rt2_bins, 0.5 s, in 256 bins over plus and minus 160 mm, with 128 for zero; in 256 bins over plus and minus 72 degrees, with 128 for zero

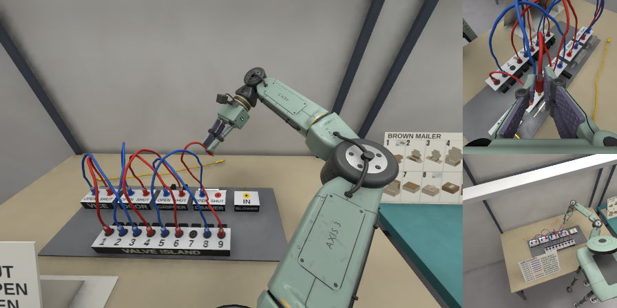R 677 82 249, -47 59 -66, 78 63 0, 12. Base. Camera 244 3 516, 82 2 -57, 3 -100 0

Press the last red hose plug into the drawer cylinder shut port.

0 112 111 53 157 150 109 255 128 128 128
